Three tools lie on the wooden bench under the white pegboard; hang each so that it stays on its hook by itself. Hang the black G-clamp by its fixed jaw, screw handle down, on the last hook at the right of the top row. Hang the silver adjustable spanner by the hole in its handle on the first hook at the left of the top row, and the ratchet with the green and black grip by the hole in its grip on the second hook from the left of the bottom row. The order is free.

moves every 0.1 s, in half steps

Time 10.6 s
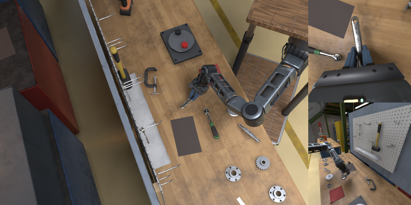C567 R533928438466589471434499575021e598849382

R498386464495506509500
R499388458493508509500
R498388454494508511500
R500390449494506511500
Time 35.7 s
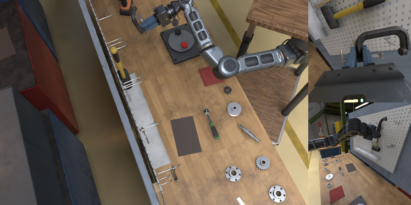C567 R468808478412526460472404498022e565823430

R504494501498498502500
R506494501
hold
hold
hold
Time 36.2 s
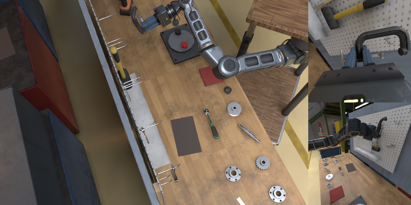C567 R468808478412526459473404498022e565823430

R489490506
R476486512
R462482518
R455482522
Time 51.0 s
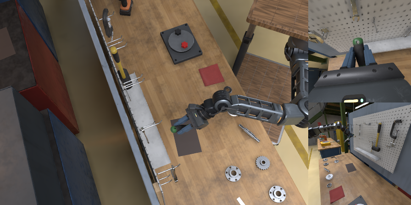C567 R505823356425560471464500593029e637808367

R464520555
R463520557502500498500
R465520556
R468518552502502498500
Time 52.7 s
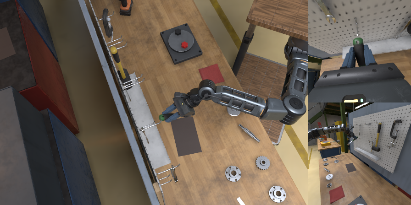C567 R493830371426561472464500593029e624809371

R479486493
R474488492500500502500
R476496490
R483506493
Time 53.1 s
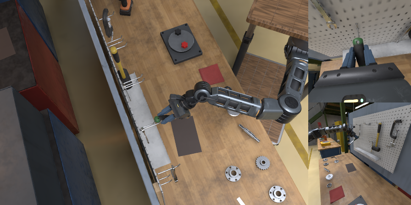C567 R488829368425560472464499593029e620809372

R489512498
R494514499
R492514499
R492514499
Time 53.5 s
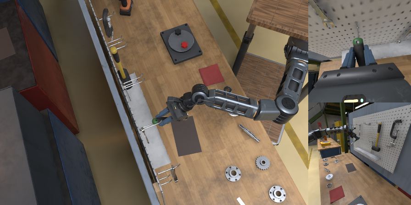C567 R486833368425560472464500593029e618812373

R492512499498500502500
R493508497496498511500
R496508499492500515500
R496504499491500520500
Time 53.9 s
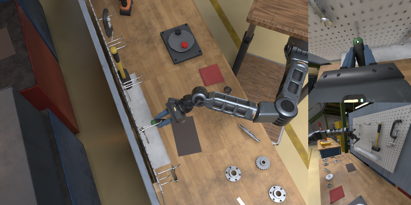C567 R484836367421553469464501593029e618815371

R496502501493500521500
R496498501493500519500
R498498502494502515500e509522492
hold
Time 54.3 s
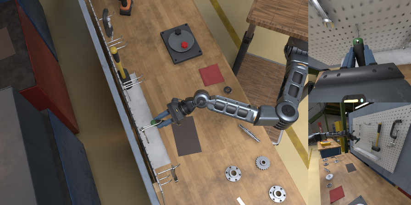C567 R483837367415541467464500593029e621821369

hold
hold
R500494502
R500496502500500500527
hold
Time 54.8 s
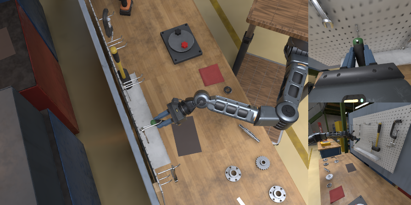C567 R483837367414540467464500593029e621822369

hold
R502494502
hold
hold
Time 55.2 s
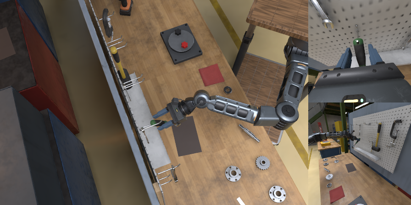C567 R483837367414540467464500593055e621822369

hold
hold
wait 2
R511492506
R524486510
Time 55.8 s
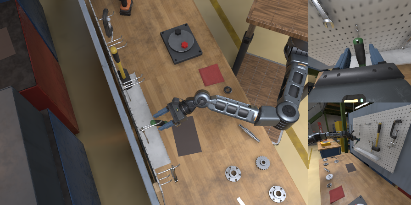C567 R484836367414540467464500593056e622822369

R545476517
R560470522
R571466527500498500500
R574466528e559474486
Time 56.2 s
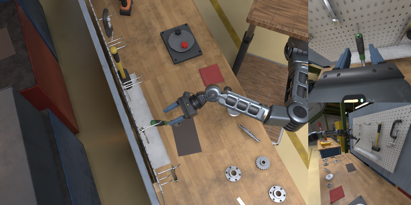C567 R497831372415540467463500593056e631819366

R574468530e559474488
R570474529e555476491
R555482523
R537490516
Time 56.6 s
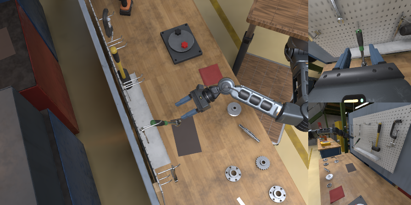C567 R510826377415540466463500593056e642814364

R518496509
hold
hold
hold
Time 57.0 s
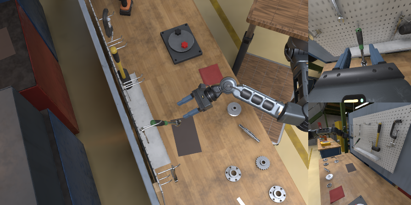C567 R511826377415540466463500593056e644814364

hold
hold
hold
hold
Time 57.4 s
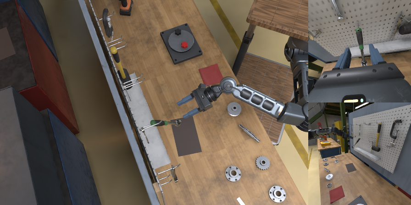C567 R511826377415540467463500593056e644814364

done
